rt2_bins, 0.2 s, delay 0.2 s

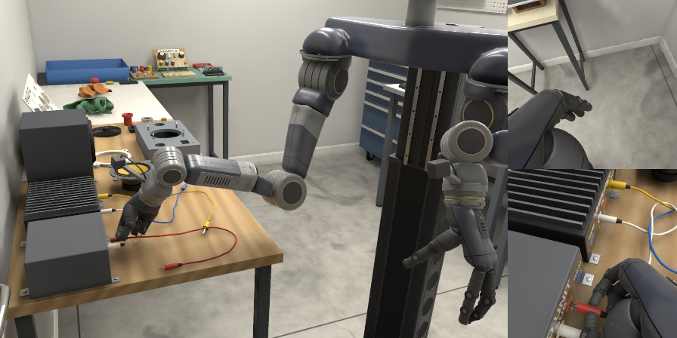R 589 -382 32, 59 6 -80, -37 -86 -34, 1, tips 17 34 106, 19 56 108, 6 45 63, -10 42 56, -22 42 51. L 376 279 162, 29 -34 -89, -13 -94 31, 96, tips 15 12 123, 21 -106 124, 4 -106 125, -13 -107 122, -28 -104 102. Base. Camera 1023 516 613, -65 -66 -38, -72 69 3

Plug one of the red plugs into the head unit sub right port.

0 128 128 128 128 128 128 255 128 128 128 128 127 128 128 128 128 128 128 128 128 128 128 128 128 128 128 128 128 0 128 128 128 128 128 128 128 128 128 128 128 128 128 128 128 128 128 128
